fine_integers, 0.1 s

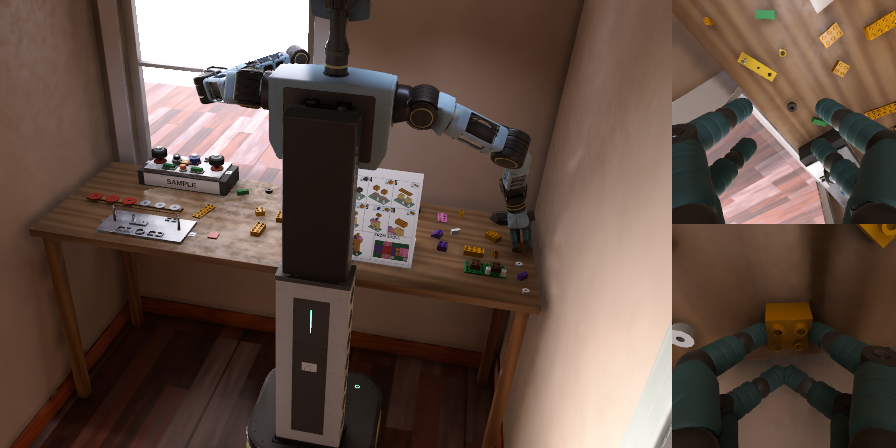R 320 -616 827, -6 -34 -94, 99 -16 0, 24, tips 18 -17 130, 19 24 131, -19 5 126, -19 -5 126. L 449 198 1125, 0 1 -100, -79 61 0, 47, tips 19 31 131, 19 -32 131, -19 -31 131, -19 31 131. Base. Camera -1526 -274 1904, 85 14 -50, 18 -98 5
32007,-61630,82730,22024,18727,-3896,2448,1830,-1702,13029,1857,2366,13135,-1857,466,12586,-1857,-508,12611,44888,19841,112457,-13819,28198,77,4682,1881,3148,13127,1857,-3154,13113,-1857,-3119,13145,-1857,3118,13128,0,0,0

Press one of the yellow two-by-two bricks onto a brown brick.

32012,-61631,82729,22025,18727,-3895,1000,1822,1136,11567,1857,-2036,10534,-1857,-2041,10783,-1857,2084,10800,44884,19852,112454,-13824,28206,66,4728,1873,3061,13136,1857,-3218,13106,-1857,-3144,13146,-1857,3100,13127,-1,26,1
